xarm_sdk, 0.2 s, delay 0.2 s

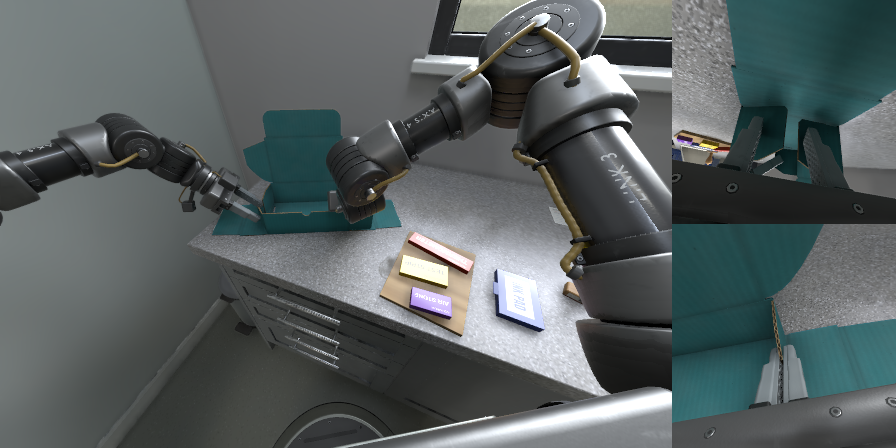R 613 -108 40, 78 -3 -62, -4 -100 0, 2. L 607 135 39, -5 -70 -71, 100 -7 1, 46. Base. Head -8 44. Camera 129 -10 425, 71 -10 -69, -14 -99 0
right.set_servo_cartesian([612.6, -108.5, 40.1, 179.9, -51.4, -2.4])
right.set_gripper_position(16)
left.set_servo_cartesian([607.3, 134.6, 38.8, 179.5, 44.4, 85.4])
left.set_gripper_position(353)
base.move(0.0, 0.0, 0.0)
head.move(-8.1, 44.1)

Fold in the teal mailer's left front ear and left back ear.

right.set_servo_cartesian([614.5, -104.6, 32.3, 178.4, -52.6, -0.9])
right.set_gripper_position(0)
left.set_servo_cartesian([608.8, 92.2, 36.0, 179.6, 44.9, 86.2])
left.set_gripper_position(554)
base.move(-0.1, 0.0, 0.0)
